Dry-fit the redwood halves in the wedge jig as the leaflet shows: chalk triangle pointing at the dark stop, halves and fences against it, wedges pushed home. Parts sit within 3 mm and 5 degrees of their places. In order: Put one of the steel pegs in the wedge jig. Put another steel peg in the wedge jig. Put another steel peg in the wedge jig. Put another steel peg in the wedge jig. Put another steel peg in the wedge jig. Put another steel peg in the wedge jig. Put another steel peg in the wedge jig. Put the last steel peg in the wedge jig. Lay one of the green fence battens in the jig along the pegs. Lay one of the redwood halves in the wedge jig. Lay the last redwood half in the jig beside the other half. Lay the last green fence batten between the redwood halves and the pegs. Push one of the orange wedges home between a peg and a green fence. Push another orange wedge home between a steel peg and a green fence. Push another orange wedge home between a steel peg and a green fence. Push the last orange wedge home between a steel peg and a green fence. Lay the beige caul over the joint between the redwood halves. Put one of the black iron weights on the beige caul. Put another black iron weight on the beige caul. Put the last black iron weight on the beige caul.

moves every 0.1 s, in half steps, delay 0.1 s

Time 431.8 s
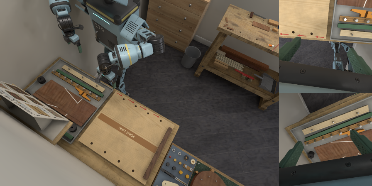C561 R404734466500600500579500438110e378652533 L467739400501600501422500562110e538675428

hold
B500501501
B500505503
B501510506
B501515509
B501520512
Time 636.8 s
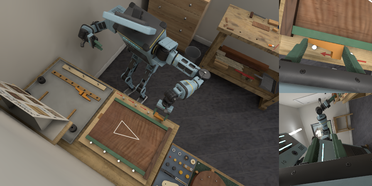C561 R446757491577500436500600500031e418796592 L561790361479591464413500550079e635746426

hold
L503524499
L507550497
L507554497
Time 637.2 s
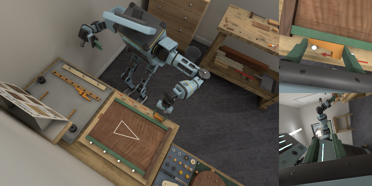C561 R446758491577500436500600500031e418796592 L562796361479591464413500550079e636746426

L506546499
L503540499
L503534499
L513520491
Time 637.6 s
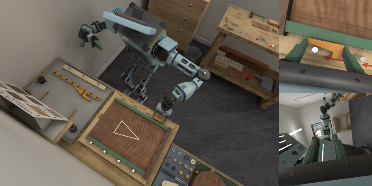C561 R446757491577500436500600500031e418796592 L563805361479591464413500549079e636746426

L522506483
L524500485
L520500487
L517500487
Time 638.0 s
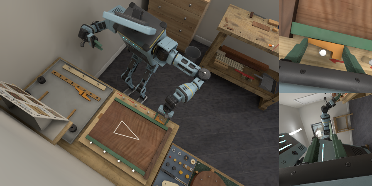C561 R445758492577500436500600500031e418796592 L566805359478591464414499550079e637746427

L522502483
L525502483
L526502486
L519502489
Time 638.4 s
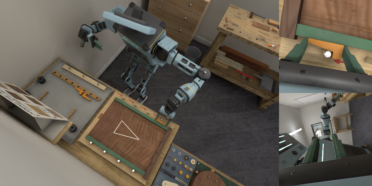C561 R445758492577500436500600500031e418796592 L569805357477591465414498550079e637746428

hold
hold
L507502497
L502502501498500496511
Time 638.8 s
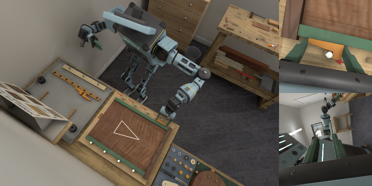C561 R445758491577500436500600500031e418796592 L569805356478591464413498550079e637746428

hold
L500500500
hold
L497494501
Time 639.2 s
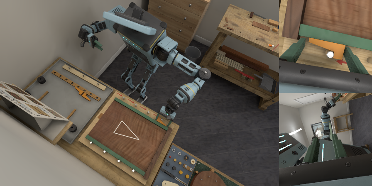C561 R446757491577500436500600500031e418796592 L570805356479591464413500550090e637746428

L499468502e500504504
L491442504e498506499
L452448517
L411470528
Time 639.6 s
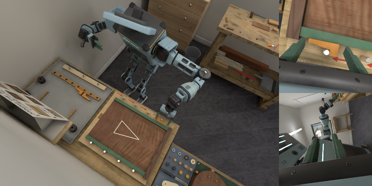C561 R446757491577500436500600500031e417796592 L565796358479591464413500550090e636746427

L389488536
L384498537
L383500539
L383498539e421482431
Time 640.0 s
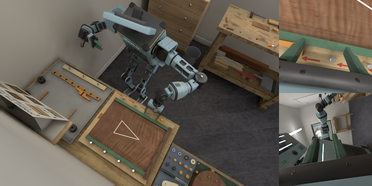C561 R446757491577500436500600500031e417796592 L540795366479591464413500550090e623743413

L383500539e412478434
L383500539e404476439
L384502540e397482446
L384500540e393488453
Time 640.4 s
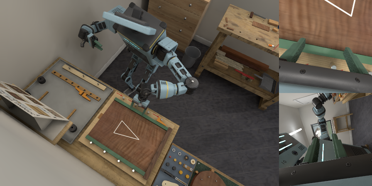C561 R446757491577500436500600500031e418796592 L514795375479591463413501550090e602738399

L383502542e387490461
L385504543502502501500e381492471
L383500542e381490481
L387506544e378498491
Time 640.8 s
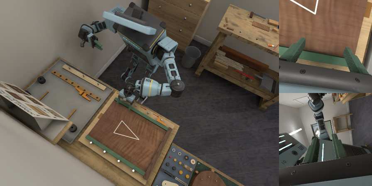C561 R446758491577500436500600500031e417796592 L488796384479591464414500550090e576736392

L386504546e376496501
L387506544
L386506546
L387508547
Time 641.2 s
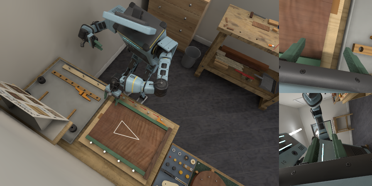C561 R446758491577500436500600500031e418796592 L463797394479591464414500550090e548737394

L387508547e385506538
L387508547e389504548
L387504547e392508557
L391506544e400512564
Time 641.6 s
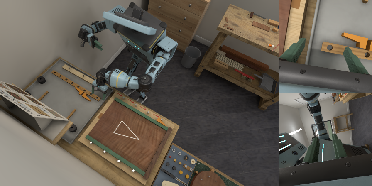C561 R446757491577500436500600500031e418796592 L438799404479591464414500550090e523739405

L409506535
L433504526
L465500513
L488500504
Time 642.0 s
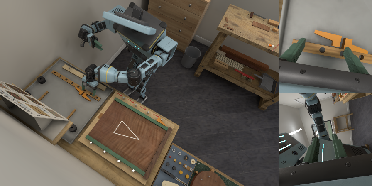C561 R446757491577500436500600500031e418796592 L423800411479591464414500551090e510741416

hold
L501500498500502500500
hold
hold
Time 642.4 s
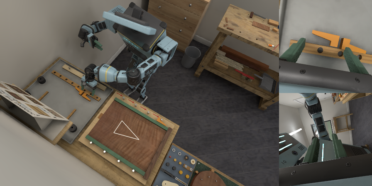C561 R446757491577500436500600500031e418796592 L423800411479591464414500551090e510741416

L496506495500500500460
L494510491500500500460
L491512492500500500460
L489510491500500500460
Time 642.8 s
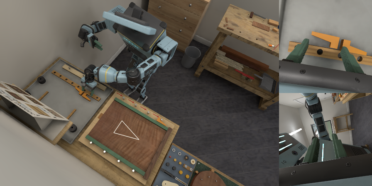C561 R446757491577500436500600500031e418796592 L421801409479591464414500551061e509742417

L489510491500500500460
L492510490500500500460
L492510490500500500468
L491512492
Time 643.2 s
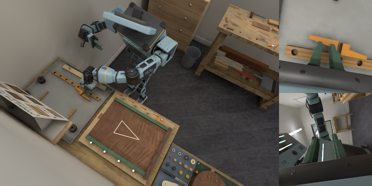C561 R446757491577500436500600500031e418796592 L419804407479591465414500551003e507744418

L489512491
L489510491
L492510490
L491512492
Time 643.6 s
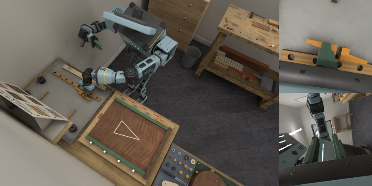C561 R446757491577500436500600500031e418796592 L417806405479591465414500551000e505746420

L494516494
L498518499
L501512498
L503506499
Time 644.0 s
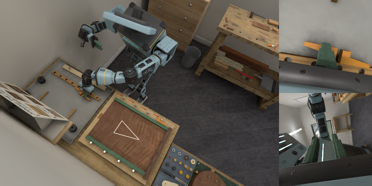C561 R446757491577500436500600500031e418796592 L416809404478591464414500551000e505748421

L507506497
L509506494
L512506493
L512506493
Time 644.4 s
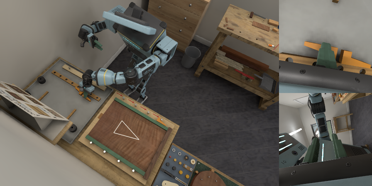C561 R446758491577500436500600500031e418796592 L418809404478591464414499551000e506748420

L512506493
L510506492e507494493
hold
L505502496
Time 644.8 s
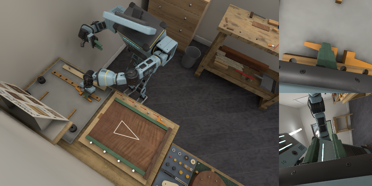C561 R446757491577500436500600500031e418796592 L419809403478591465414499551000e507747418

L504492498
L503482499498500499540
L504478505500500500540
L506484509500500500540
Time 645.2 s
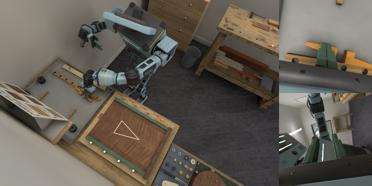C561 R446757491577500436500600500031e418796592 L420806403479591464414500551014e508745417

L509490508500500500540
L509492508500500500540
L508492510500500500540
L508492510500500500534
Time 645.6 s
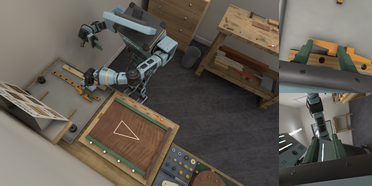C561 R446757491577500436500600500031e418796592 L422804405478591464414500551072e510744416

L509492508
L509490508
L508490510
L508492510
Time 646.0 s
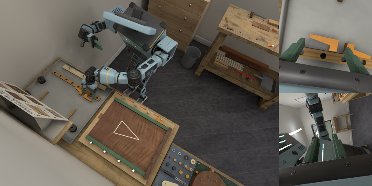C561 R446757491577500436500600500031e418796592 L424801407478591464414500551091e511742414

L508492510
L507492507
L506496506
hold
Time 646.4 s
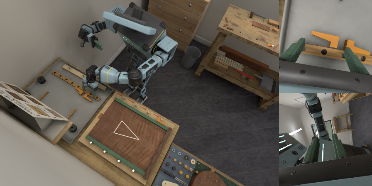C561 R446757491577500436500600500031e418796592 L425800409478591464414500551091e512741413

hold
hold
L492524486
L487546473
L486556474e488526511
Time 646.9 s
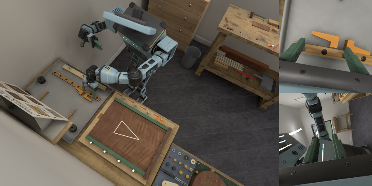C561 R446757491577500436500600500031e418796592 L424803407479591464414500551091e511745414

L489550484
L495532492
L499514497500500500460
L500506500500500500460
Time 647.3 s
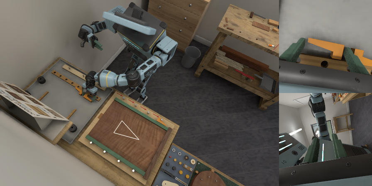C561 R446757491577500436500600500031e417796592 L422812403479591464414500551091e510748416

L500502500500500500460
L500500500500500500490
L500496500500500500490
L500474500500500500490
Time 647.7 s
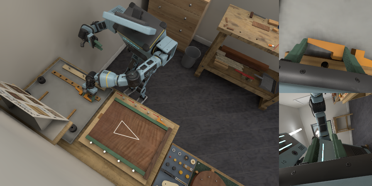C561 R446758491577500436500600500031e417796592 L423812403479591464414500551079e510748416

L504448498
L525434494
L552438488
L582460479e577464442
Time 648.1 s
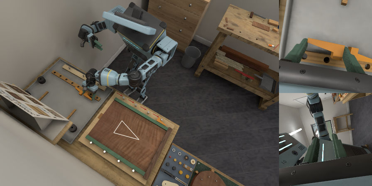C561 R445757491577500436500600500031e417796592 L428800402478591464414500551079e516741410

L605484472e595474437
L616494470e607484440
L618496471e608490450
L616496470e611492459
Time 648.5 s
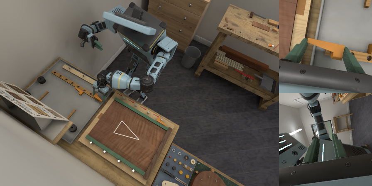C561 R446757491577500436500600500031e418796592 L452797396478591464414500551079e538737397

L617500473501498498500e613498468
L617498473e614496478
L616500470e616500486
L616500470e619502495
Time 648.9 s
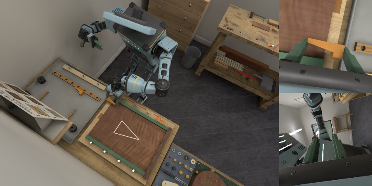C561 R446757491577500436500600500031e418796592 L477796390478591464414500551079e564736392

L617504473e623504505
L615500472
L615506472
L615506472501498498500
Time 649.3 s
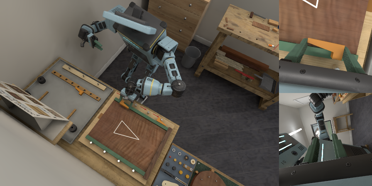C561 R446758491577500436500600500031e418796592 L503796383479591464414500551079e591738395

L614504473
L614506473
L610506473
L591504477
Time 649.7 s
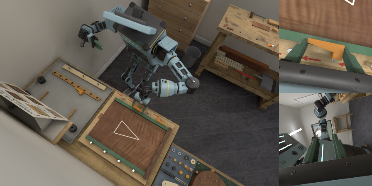C561 R446757491577500436500600500031e418796592 L528798378479591464414500550079e616742407

L567502484
L537500490
hold
hold
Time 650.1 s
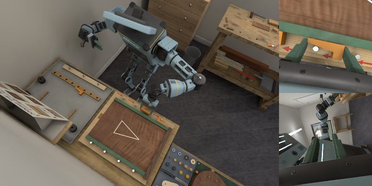C561 R446757491577500436500600500031e418796592 L538798375479591464414500550079e624743413

hold
hold
hold
L500520500
L502538501499498502500
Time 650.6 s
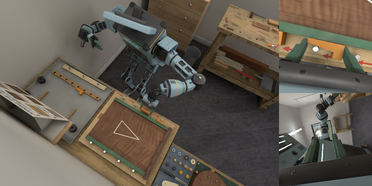C561 R446757491577500436500600500031e418796592 L538799375480591464413500550079e624743413

L502542501
L503536499
L511522490
L521508485
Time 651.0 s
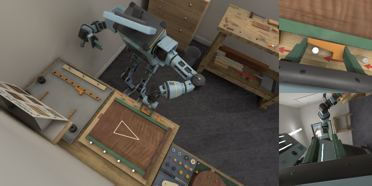C561 R446757491577500436500600500031e418796592 L539807375479591464413500549079e624744413

L524502485
L521502485
L517502487
L519502489
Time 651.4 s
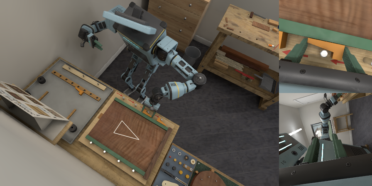C561 R446758491577500436500600500031e418796592 L542807372479591464413499550079e627744416

L520502487
L519502489
L514502492
hold
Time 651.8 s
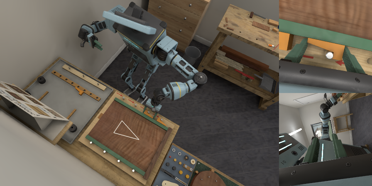C561 R445758492577500436500600500031e418796592 L544807371478591464413499550079e628744417

hold
hold
L507502497
L503502499499500497511
L502502501
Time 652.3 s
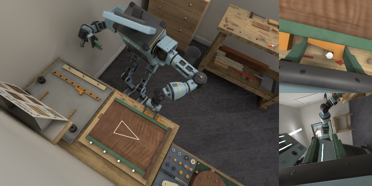C561 R445758491577500436500600500031e418796592 L544807371478591464413499550079e628744417

L500500500
hold
R498502499501500503500 L498494499
R499510487506500513500 L500474500
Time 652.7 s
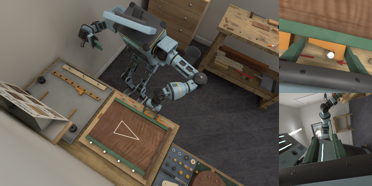C561 R446758491577500436499600500031e418795592 L545807371479591464413500550090e628744417

R496516476510500525500 L499450502
R491520473511502531500 L500432500
R489522472512502534500 L500422500
R489522472512502534500 L500428500
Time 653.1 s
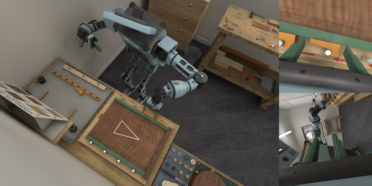C561 R444761486574519436481598507031e408787588 L545795371479591464413500550090e628743417

R489522472513502532500 L500446500
R489522472513502532500e462462466 L500472500
R489520472512502534500 L500492500
R489520472512502534500
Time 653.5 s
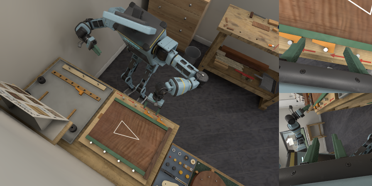C561 R442767479564546439454587517031e400779580 L544785371479591464413500550090e628743417

R489520472510502533500
R489520472510502533500
R489520472510502533500
R489520472510502533500 L500500500
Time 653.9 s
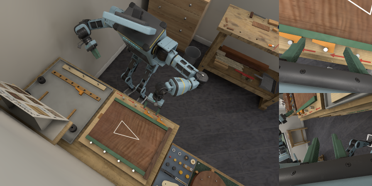C561 R440771474552563442437574524031e396776568 L544785371479591464413500550090e628743417

R489520472509502534500
R491520470506502535500
R491520470506504535500
R491520470506504535500
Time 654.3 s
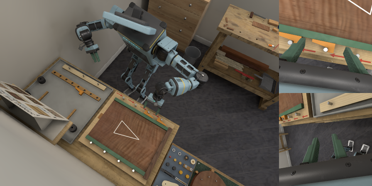C561 R438775467532577446420553529031e394773556 L544785371479591464413500550090e628743417

R491520470505502534500
R492520469505502534500
R492520469504502535500
R492518469502502534500
